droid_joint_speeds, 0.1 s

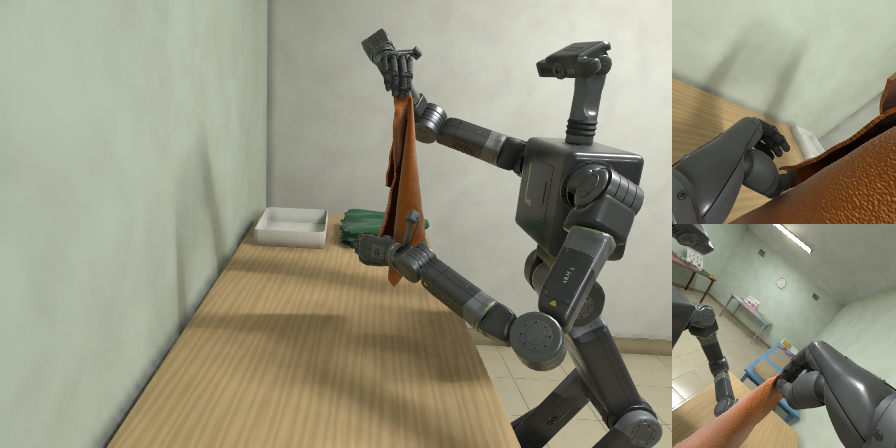R joints 103 24 -52 66 138 -88 -39, 416 -32 631, -13 48 -86, -23 83 50, 0, tips 16 48 121, 16 60 125, 4 55 124, -12 53 122, -28 55 109. L joints 28 29 -43 106 68 -25 59, 458 -42 259, -10 -98 -14, -100 10 0, 29, tips 15 -25 124, 21 -69 125, 4 -69 125, -12 -70 122, -28 -72 109. Torso joints 377. Base. Camera 535 1233 678, 2 -96 -29, -100 -4 5

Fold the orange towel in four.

[0.01, -0.01, 0.00, 0.00, 0.00, 0.00, 0.01, 1.00, 0.000, 0.000, 0.000, 0.000, 0.000, 0.000, 0.000, 0.000, 0.000, 0.000, 0.000, 0.000, 0.000, 0.000, 0.000, -0.01, -0.12, -0.01, -0.03, -0.16, -0.03, 0.08, 0.73, -0.001, -0.016, 0.000, 0.000, 0.000, 0.000, 0.001, 0.009, 0.002, 0.000, 0.025, 0.000, 0.000, 0.026, 0.000, 0.000, 0.000, 0.000, 0.00]
